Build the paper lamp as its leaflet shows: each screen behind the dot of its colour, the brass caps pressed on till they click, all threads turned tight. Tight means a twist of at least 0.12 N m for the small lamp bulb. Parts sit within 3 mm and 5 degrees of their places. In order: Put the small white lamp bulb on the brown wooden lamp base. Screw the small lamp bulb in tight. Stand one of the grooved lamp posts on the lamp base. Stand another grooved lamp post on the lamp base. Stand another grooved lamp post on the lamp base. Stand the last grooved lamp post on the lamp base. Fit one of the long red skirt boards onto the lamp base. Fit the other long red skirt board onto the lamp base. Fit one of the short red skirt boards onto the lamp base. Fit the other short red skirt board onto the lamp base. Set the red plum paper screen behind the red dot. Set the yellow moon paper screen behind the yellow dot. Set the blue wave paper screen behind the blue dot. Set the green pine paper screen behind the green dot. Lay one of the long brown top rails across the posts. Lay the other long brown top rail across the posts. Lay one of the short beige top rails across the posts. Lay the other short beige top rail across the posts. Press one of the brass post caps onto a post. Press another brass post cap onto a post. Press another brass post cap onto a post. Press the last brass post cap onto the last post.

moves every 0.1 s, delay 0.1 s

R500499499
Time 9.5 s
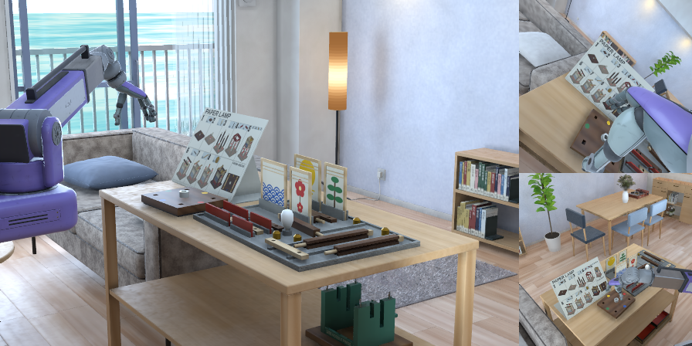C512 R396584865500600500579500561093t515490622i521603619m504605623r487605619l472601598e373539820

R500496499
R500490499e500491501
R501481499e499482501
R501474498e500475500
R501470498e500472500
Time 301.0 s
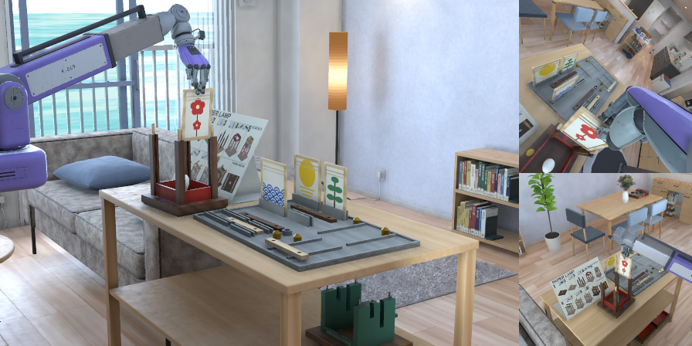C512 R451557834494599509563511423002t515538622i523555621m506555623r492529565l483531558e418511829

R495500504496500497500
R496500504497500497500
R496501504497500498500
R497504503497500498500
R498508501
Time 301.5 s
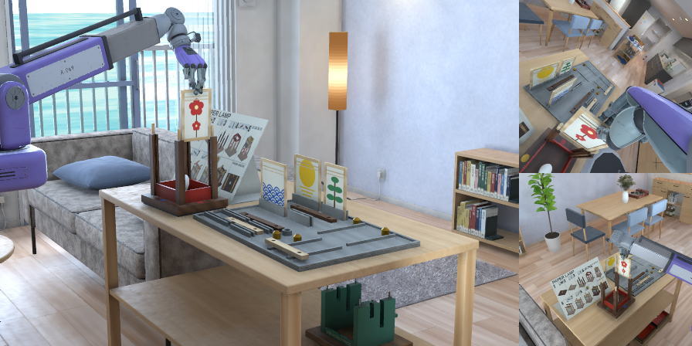C512 R449558836499600503563503422002t515538622i523555621m506555623r492529565l483531558e415513834

R499513500
R499518499
R499523498
R499528498
R500533498
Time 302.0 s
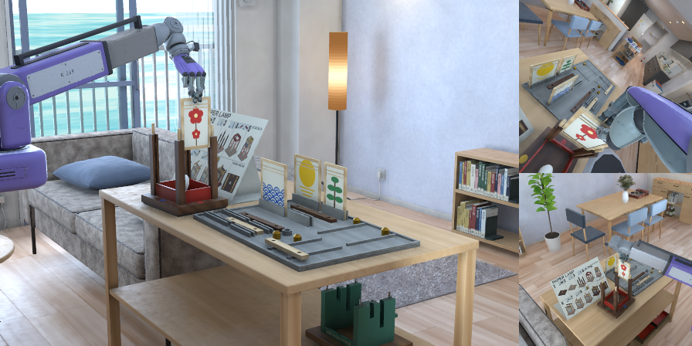C512 R448565837500600501563501422002t515538622i523555621m506555623r492529565l483531558e413520835

R500537497500500499500
R500539497
R499539498
R499537498
R499533498
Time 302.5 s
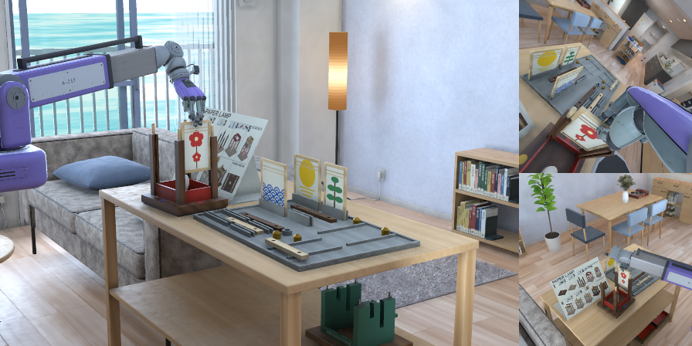C512 R448584836501600501563500422002t515538622i523555621m506555623r492529565l483531558e413536835

R500525498
R500518498
R500509498
hold
hold
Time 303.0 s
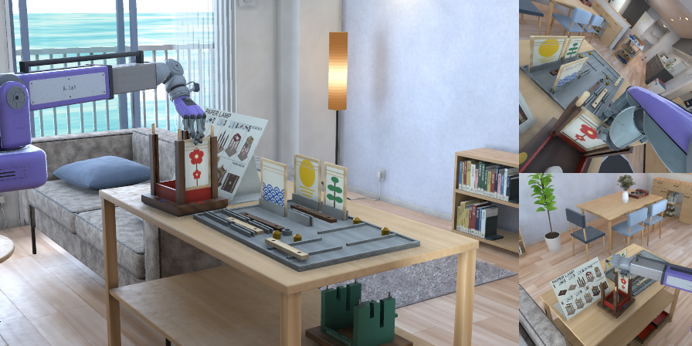C512 R448596836501600501563500422002t515538622i523555621m506555623r492529565l483531558e413546834

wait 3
Rt501503499i500499499m500498499r500500499
Rt500501500i500499500m500499500r500500499l500500499
Rt500499500i500501500m500501500r499500500l499500500
Rr499500500l500500501
Rt500499500i500501501m500502500r500500501l501500501
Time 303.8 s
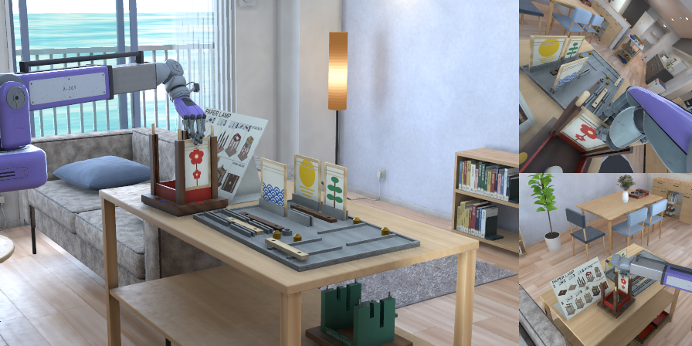C512 R448596836501600501563500422005t515536622i524557622m506556623r491529565l482531558e413546834

Rt500499500i500501501r501500500l501500500
Rt500495500i500505501m500505500l501500501
Rt500495500i500506501m500506500r500500504l500500502
Rr500499506l500499506
Rt500499500m500503500r499502509l500501509
Ri500501500r499502508l500501509
